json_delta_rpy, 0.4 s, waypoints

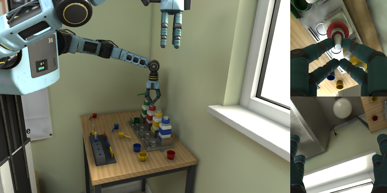R 578 -114 601, 0 0 -100, 0 100 0, 112, tips 19 -66 131, 19 66 131, -19 66 131, -19 -66 131. L 519 486 203, 0 -1 -100, 99 -11 0, 8, tips 18 11 131, 19 -13 130, -19 -6 129, -19 8 129. Base. Camera 553 -787 642, -6 95 -31, 100 7 4

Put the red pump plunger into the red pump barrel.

{"right": {"position": {"x": -0.6, "y": -0.1, "z": 0.2}, "rotation": {"roll": 0.1, "pitch": -0.1, "yaw": 0.0}}, "left": {"position": {"x": -0.2, "y": 0.0, "z": -0.9}, "rotation": {"roll": 0.1, "pitch": -0.1, "yaw": 0.0}, "grip": 0.06, "thumb": {"thumb_x": 0.0, "thumb_y": 0.6, "thumb_z": 0.2}, "index": {"index_x": 0.0, "index_y": -0.7, "index_z": 0.2}, "middle": {"middle_x": 0.0, "middle_y": 0.5, "middle_z": -0.2}, "ring": {"ring_x": 0.0, "ring_y": 0.0, "ring_z": 0.1}}, "base": {"forward": -0.1, "left": -0.1, "turn_left": 0.0}}
